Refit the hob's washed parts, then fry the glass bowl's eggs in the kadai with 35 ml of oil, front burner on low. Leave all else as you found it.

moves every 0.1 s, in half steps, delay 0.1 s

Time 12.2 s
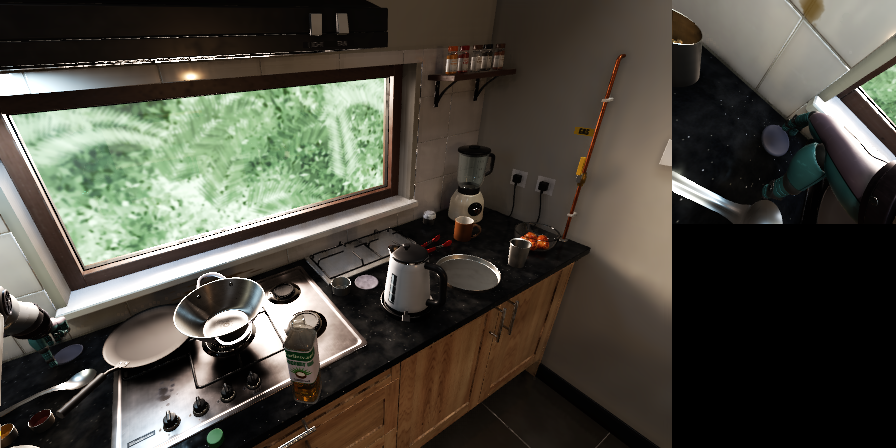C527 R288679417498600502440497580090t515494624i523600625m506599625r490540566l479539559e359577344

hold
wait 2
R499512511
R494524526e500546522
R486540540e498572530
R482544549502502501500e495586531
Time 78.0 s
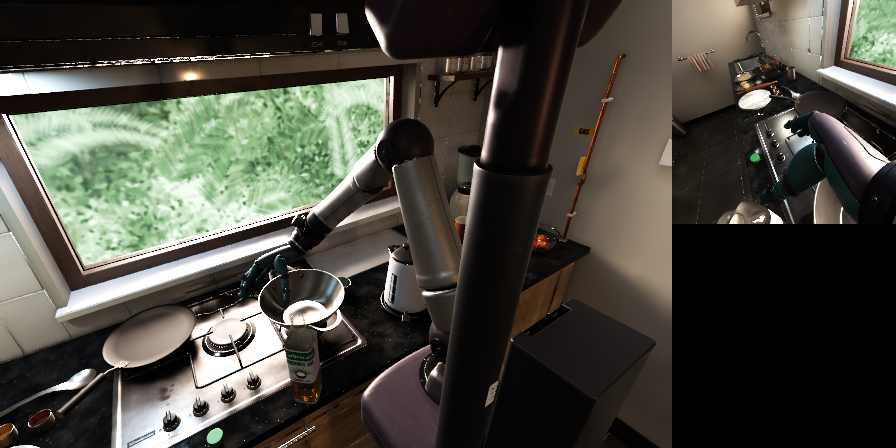C527 R457629411485570430402500521096t515488623i521605624m504606625r488606622l472605602e539537396

B500451501
B499460500
B499470500
B500480500
hold
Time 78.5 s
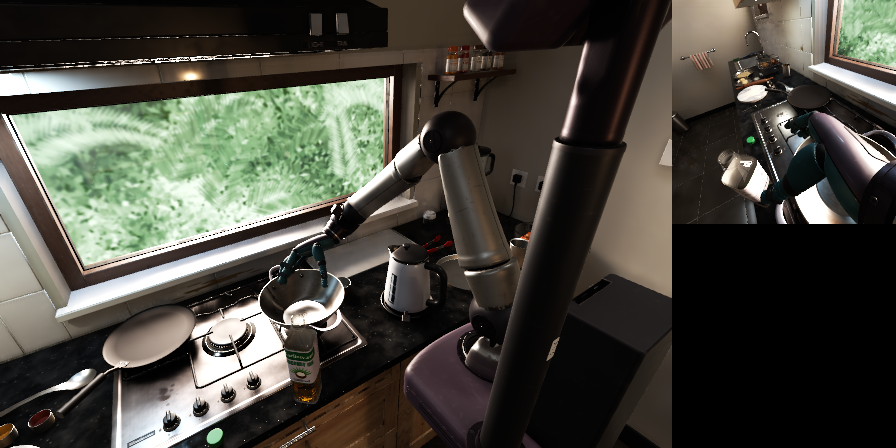C527 R476629422485570430402499521096t515488623i521605624m504606625r488606622l472605602e556537405

hold
hold
hold
hold
hold
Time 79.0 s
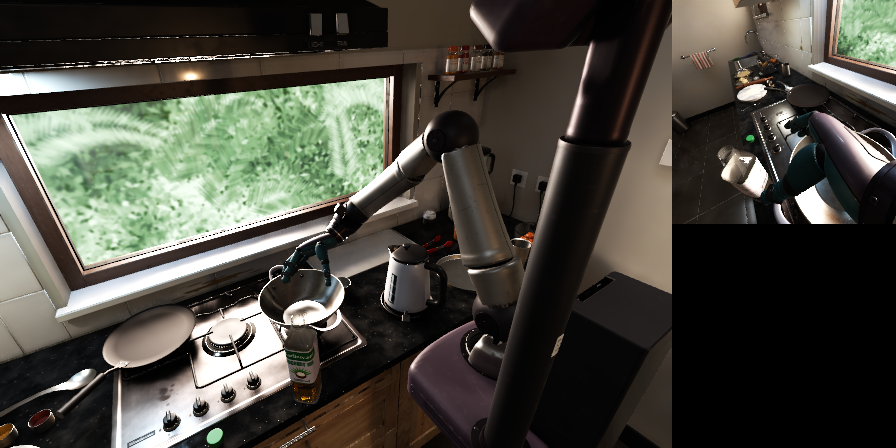C527 R476629422485570430402500521096t515488623i521605624m504606625r488606622l472605602e556537406

hold
hold
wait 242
R504502497
R503516486
R501534471
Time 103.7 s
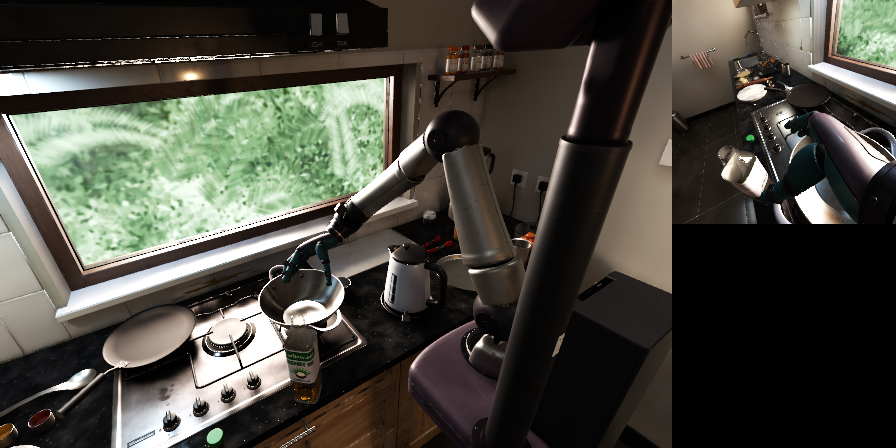C527 R476630422485570430402500521096t515488623i521605624m504606625r488606622l472605602e556538406

R500556455500498500500
R498572445
R498580441
R498582438
R498574441
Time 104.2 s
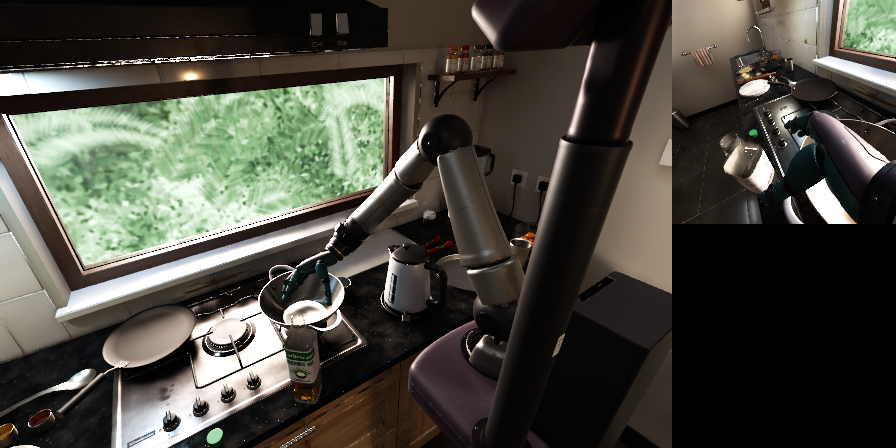C527 R476643413486570430402500520096t515488623i521605624m504606625r488606622l472605602e552541410

R497566445500498500500
R495558448
R494552450
R494548450
R494546450e472524515
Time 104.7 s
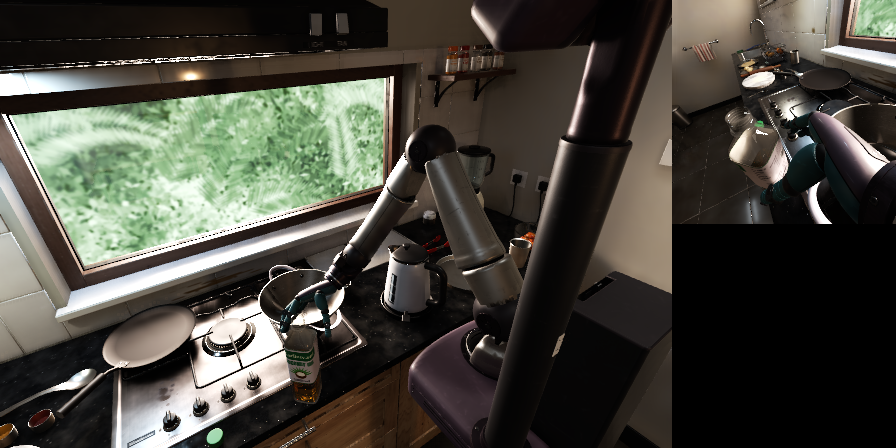C527 R474657401486569429402500519096t515488623i521605624m504606625r488606622l472605602e547547416

R493544452
R493540456
R497528471
hold
hold
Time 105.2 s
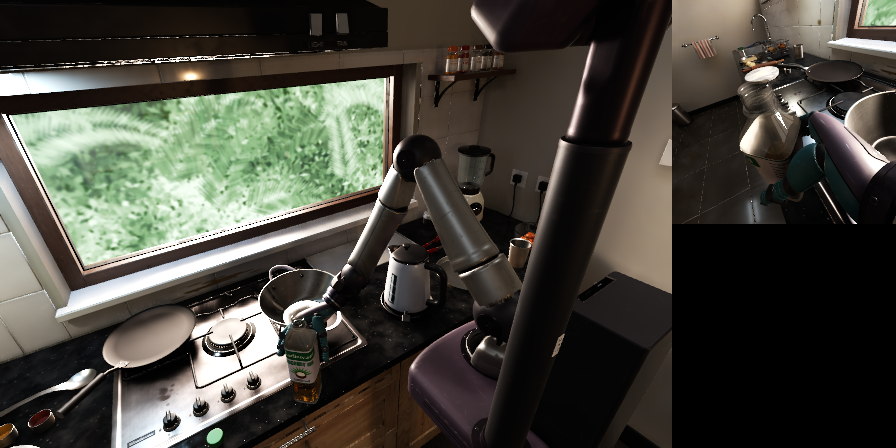C527 R473665392486569429402500519096t515488623i521605624m504606625r488606622l472605602e542551418

hold
hold
R503498499
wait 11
Rt500517502i500490501m500488500r500490500l501492504
Rt500518502i500489501m500487500r500489500l501491505
Rt500515501i500487500m500487500r500490499
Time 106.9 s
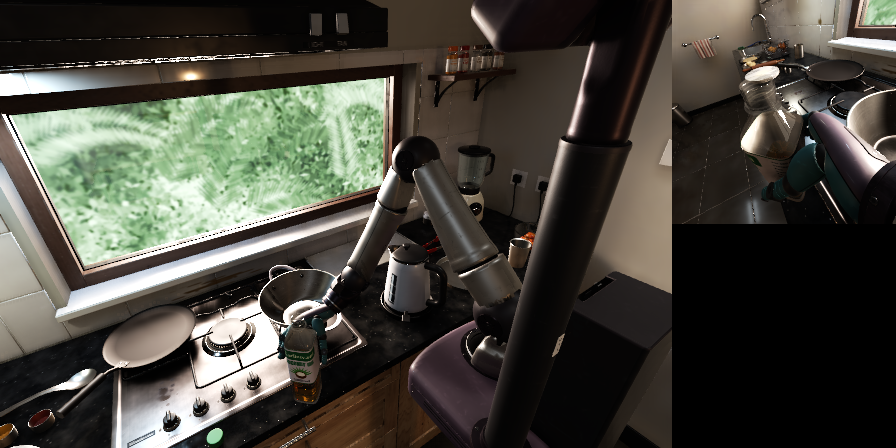C527 R473665392486569429402500519080t515501625i521596626m504596625r488598622l472598605e542551418

Rt500512500i500489500m500488500r500490499l500493503
Rt500512500i500488500m500488500r500489500l500491503
Rt499500500i500488500m500488500r500488500l500491502
Rt500509500i500498500m500499500r500495500l500494501
Rt501522498i500496500m500500499
